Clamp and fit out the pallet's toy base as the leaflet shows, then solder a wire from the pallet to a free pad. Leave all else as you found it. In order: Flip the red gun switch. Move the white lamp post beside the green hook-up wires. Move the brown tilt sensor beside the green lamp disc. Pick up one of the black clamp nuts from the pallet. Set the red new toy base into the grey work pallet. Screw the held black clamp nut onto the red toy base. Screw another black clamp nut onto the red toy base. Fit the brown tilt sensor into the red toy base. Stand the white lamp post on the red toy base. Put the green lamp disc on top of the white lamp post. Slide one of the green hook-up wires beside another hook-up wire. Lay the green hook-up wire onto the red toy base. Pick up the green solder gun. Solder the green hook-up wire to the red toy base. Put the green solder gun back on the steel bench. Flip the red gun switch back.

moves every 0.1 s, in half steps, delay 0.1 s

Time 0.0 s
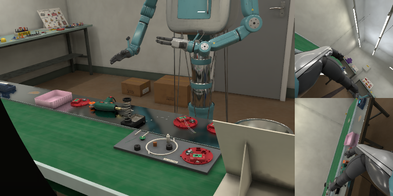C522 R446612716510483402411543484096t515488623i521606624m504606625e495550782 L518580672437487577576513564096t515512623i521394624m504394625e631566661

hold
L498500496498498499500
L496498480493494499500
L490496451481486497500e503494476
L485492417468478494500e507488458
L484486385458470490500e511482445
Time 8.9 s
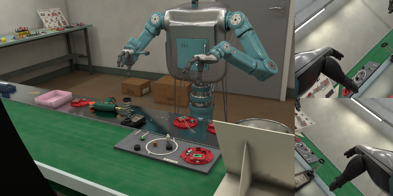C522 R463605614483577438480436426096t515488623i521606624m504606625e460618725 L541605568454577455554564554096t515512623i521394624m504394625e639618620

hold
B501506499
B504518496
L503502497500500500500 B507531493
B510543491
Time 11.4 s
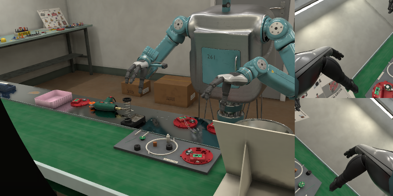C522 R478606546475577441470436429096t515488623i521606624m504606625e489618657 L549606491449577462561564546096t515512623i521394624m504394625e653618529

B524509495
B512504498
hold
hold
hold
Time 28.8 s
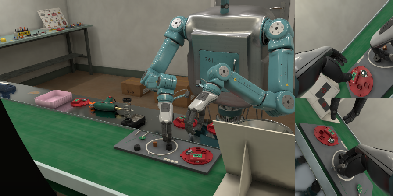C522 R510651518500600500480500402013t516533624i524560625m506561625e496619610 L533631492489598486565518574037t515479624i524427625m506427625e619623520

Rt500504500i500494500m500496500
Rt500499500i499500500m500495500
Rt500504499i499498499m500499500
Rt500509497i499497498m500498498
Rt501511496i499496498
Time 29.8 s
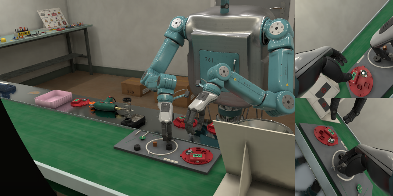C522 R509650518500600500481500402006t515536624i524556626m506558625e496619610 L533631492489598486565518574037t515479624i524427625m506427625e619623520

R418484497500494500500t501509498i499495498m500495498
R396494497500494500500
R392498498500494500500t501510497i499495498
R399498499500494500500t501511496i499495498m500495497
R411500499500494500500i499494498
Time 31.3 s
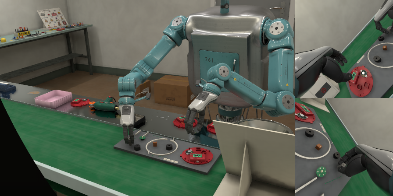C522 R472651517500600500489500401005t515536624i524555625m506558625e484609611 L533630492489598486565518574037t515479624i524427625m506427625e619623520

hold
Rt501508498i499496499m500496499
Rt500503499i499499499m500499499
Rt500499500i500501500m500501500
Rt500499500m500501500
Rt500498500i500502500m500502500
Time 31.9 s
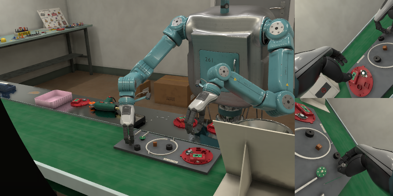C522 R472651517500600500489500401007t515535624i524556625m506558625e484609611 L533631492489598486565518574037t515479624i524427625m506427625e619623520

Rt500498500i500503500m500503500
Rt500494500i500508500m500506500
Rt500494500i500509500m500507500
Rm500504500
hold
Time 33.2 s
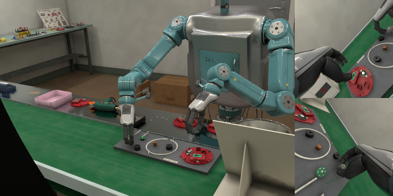C522 R472649517500600500489500401023t515528624i524566625m506566625e484609611 L533631492489598486565518574037t515479624i524427625m506427625e619623520

R499466502
R500482500
hold
hold
hold
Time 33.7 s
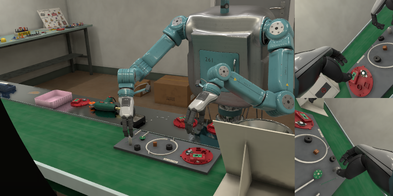C522 R473642517500600500489500401023t515528624i524566625m506566625e482606611 L533631492489598486565518574037t515479624i524427625m506427625e619623520

Rt500498501i499502501
Rt500490502i498512502m499493496
Rt500477502i498524502m499482478
Rt500470500i495532499m499479462
Rt500470497i495528496m499485461
Ri496516496m500496474
Ri495506497m501499487
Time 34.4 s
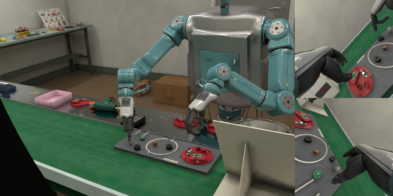C522 R472642517500600500489500401059t515498626i520600626m504544589e482606611 L533631492489598486565518574037t515479624i524427625m506427625e619623520

Rm501500493
hold
R511500499t500505501i499495500
R531498498t501511501i500490500
R551498497t500513501i500491500e506508500
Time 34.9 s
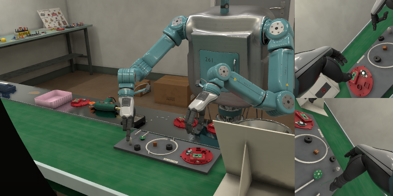C522 R473642517500600500489500401067t515489623i515600626m506543574e482607611 L533631492489598486565518574037t515479624i524427625m506427625e619623520

R566498494t500512500i500494499
R568500496500498500500t500511500i500493499
R562500496t500512500i500490500
R548498497t500512500i500489500
R537498498t500511500i500488500
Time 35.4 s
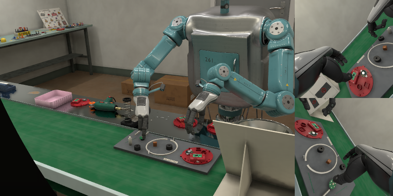C522 R489642516500600500490500400041t515508625i515585625m506543574e485610610 L533630492489598486565518574037t515479624i524427625m506427625e619623520

R524500497t500509500i500488500
Rt500509500i500488500
Rt500509500i500494500
R500500500t500499500
Rt500503499i500493499m500500499
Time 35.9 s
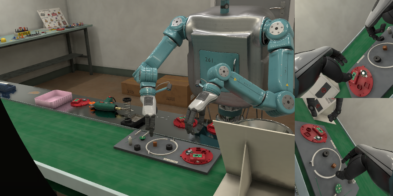C522 R494642515500600500490500400017t515523625i515568626m506543574e487611609 L533630492489598486565518574037t515479624i524427625m506427625e619623520

Rt500502500i500498500m500501500
Ri500497499
Rt501507499i501494499m500500499
Rt500501500i500501500m500500501
Rt500501500
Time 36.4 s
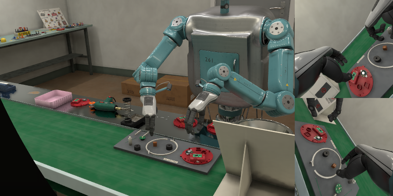C522 R494642515500600500490500400012t515527624i516563625m506544573e487611609 L533631492489598486565518574037t515479624i524427625m506427625e619623520

hold
hold
hold
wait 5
R507520492
R510538485500502500500
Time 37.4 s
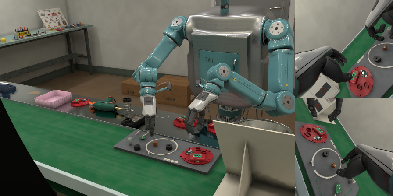C522 R494642515500600500490500400012t516528624i516566625m506544574e487611609 L533630492489598486565518574037t515479624i524427625m506427625e619623520

R510544485
R506538490
R504530495
R504522498
hold
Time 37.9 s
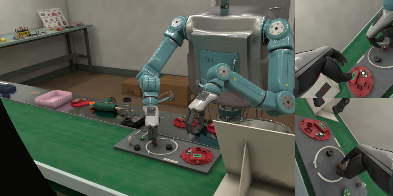C522 R497652512500600500489500401012t516528624i516566625m506544574e491614608 L533631492489598486565518574037t515479624i524427625m506427625e619623520

hold
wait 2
Rt500503500i500498500
Rt500505500i500496500
Ri500496500
Rt499504500i500495500
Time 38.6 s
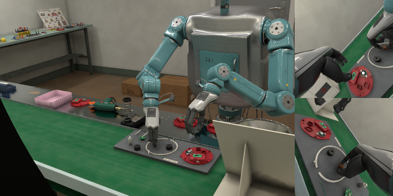C522 R497653512500600500489500401007t516531624i516563625m506544574e491614608 L533631492489598486565518574037t515479624i524427625m506427625e619623520

Rt499504500i500495500
Rt499504500i500495500
Rt500504500i501495500
Rt501503499i501496499
R500502500t501509497i501491496m500500497
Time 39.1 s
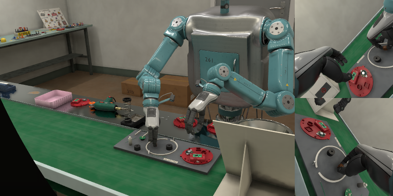C522 R497653512500600500489500401001t515535625i516559626m506544574e491614608 L533630492489598486565518574037t515479624i524427625m506427625e619623520

Rt502514495i503486494
Rt502515494i503486494m500500497
R500500500t501515495i502485495m500500497
Rm500500497
Rt502515495m500500497
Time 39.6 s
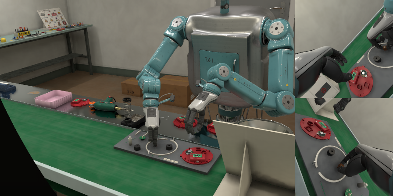C522 R497653512500600500489500401000t515536624i516557625m506544570e491614608 L533631492489598486565518574037t515479624i524427625m506427625e619623520

Rm500500497
R499498502
R498484509m500500497
R494470519
R489476543m500500497
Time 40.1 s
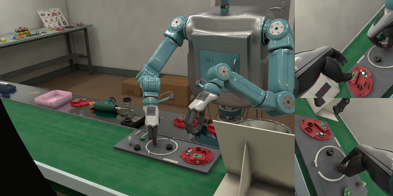C522 R496651514500600500489500401000t515536624i516557626m506544566e491614608 L533631492489598486565518574037t515479624i524427625m506427625e619623520

R483490565
R483500568
R485502556m500501498
R491512535
R495520514
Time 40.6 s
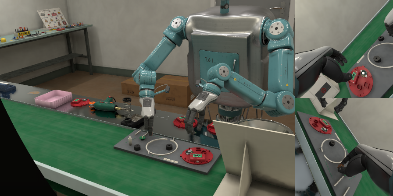C522 R492649528500600500489500401000t515536624i516557626m507545563e485615622 L533630493488598486565518574037t515479624i524427625m506427625e619623520

R499520504
R500516500
R500510500
R500508500
hold
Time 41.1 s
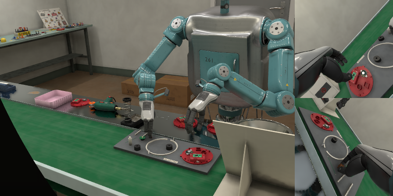C522 R492653529500600500489500401000t515536624i516557626m507545563e486616624 L533631492489598486565518574037t515479624i524427625m506427625e619623520

hold
Rt502511497i502489496
Rt501504499i501496499
Rt500499500i500501500
Rt500499500i500502500
Rt500499500i499502500
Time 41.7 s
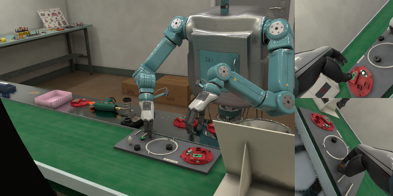C522 R492653529500600500489500401002t515534624i516558626m507545562e486617624 L533630493489598486565518574037t515479624i524427625m506427625e619623520

Rt500498500i499502500
Rt500494500i499506500m500500502
Rt500494500i499506500
Rt500496500m500499507
Ri500502500m500497506
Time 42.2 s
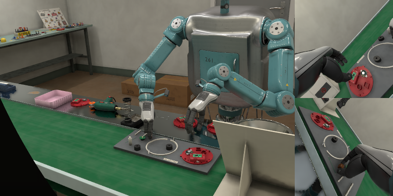C522 R492653529500600500489500401010t515529624i515564626m507545564e486617624 L533631492489598486565518574037t515479624i524427625m506427625e619623520

Rm500499507
Rm500500505
hold
Rm500500502
Rm499500502
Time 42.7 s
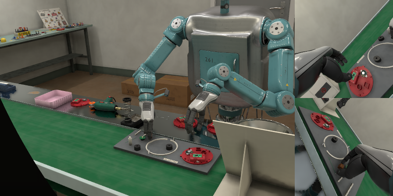C522 R492653529500600500489500401012t515528624i515566626m507543573e486617624 L533630492489598486565518574037t515479624i524427625m506427625e619623520

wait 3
R500498500
R500480500
R500462500
R500458500
R500466500
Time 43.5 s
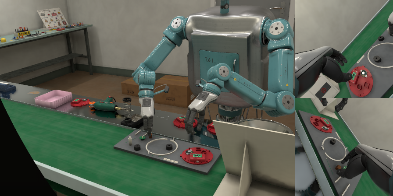C522 R492648529500600500489500401012t515528624i515566626m506543574e485616624 L533630492489598486565518574037t515479624i524427625m506427625e619623520

R500482500
R500494500
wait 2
Rt500499500i500502500
Rt500491502i500512502m500501509
Rt500477502i502525502m499514534
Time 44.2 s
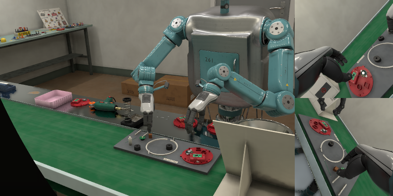C522 R492645529500600500489500401013t515527624i515567626m506543575e484614623 L533631492489598486565518574037t515479624i524427625m506427625e619623520

Rt501470500i505531500m498544548
Rt501469497i505525497m499558539
Ri507516496m502543517
Rm502523501
Rm502511499
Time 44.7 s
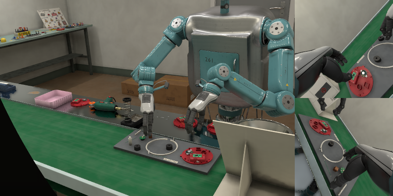C522 R492645529500600500489500401094t515490624i522600626m505597626e484614623 L533631492489598486565518574037t515479624i524427625m506427625e619623520

hold
hold
R517498480500508500500t500505501i500498499m500491500 L515502492491502511500
R533496460500516500500t500510501i500492499m500487500 L531502482480504520500
R547494443500520500500t500515501i500491500m500488500 L548504476471506527500
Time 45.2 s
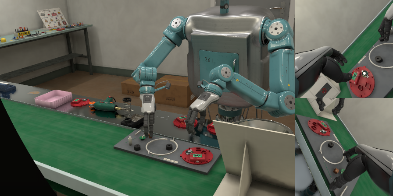C522 R494644527500600500485500401095t516491624i524600626m507601625e485615621 L535631491484597482564524573037t515479624i524427625m506427625e621623521

R553494437500522500500t500513500i500489500m500488500 L551504473467508532500e623506520
R550494440499522502500t499512500i500488500m500488500 L548506476468508530500
R545494449499520502500t499512500i500489500m500488500e536494444 L541504480472508529500
R533496462499514502500t500513500i500489500m500488500 L532504485479506521500
R522498472500510500500t500511500i500489500m500490500 L522504490484504515500
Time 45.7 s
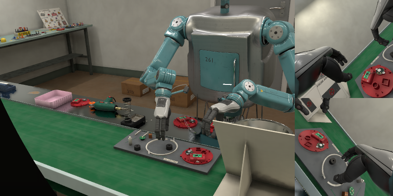C522 R507643512500600500467500406056t515511624i524582625m507582625e496615604 L546631484458581459558558557037t515479624i524427625m506427625e649625527

R512498484500506500500t500508500i500495500m500495500 L511502494
Rt500502500i500496500m500497500
Rt500498500m500499500
Rt500503499i500496499m500497499
Rt500502500i500499500m500499500
Rt500503500i500498500m500499500
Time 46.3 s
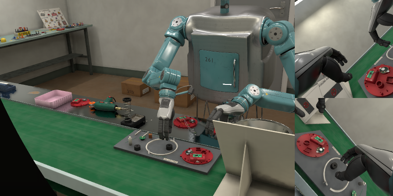C522 R509643509500600500464500407038t515520624i523572625m506573625e499614600 L548631483454577456555564553037t515479624i524427625m506427625e655625530

Rt501506499i500497500m500497500
Rt500500501i500501500m500500501
Rt500499500m500501500
hold
Rm500501500
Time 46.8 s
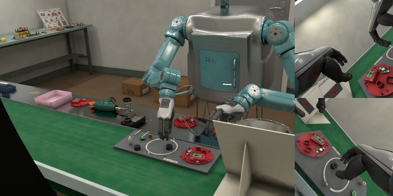C522 R509643509500600500464500407036t515522624i524573625m506572625e499614600 L548631483454577456555564553037t515479624i524427625m506427625e655625530

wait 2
R504520490
R509538481
R509544484
R504538490
R501530496 L500500500
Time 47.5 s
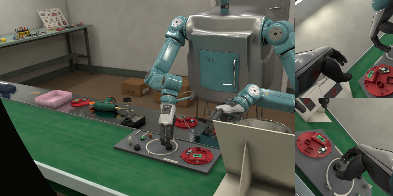C522 R510649506500600500464500407037t515521624i524573625m507573625e501615599 L548631483454577456555564553037t515479624i524427625m506427625e654625530

R501522498
hold
hold
R500502500
hold
Rt500502500i500497500m500497500
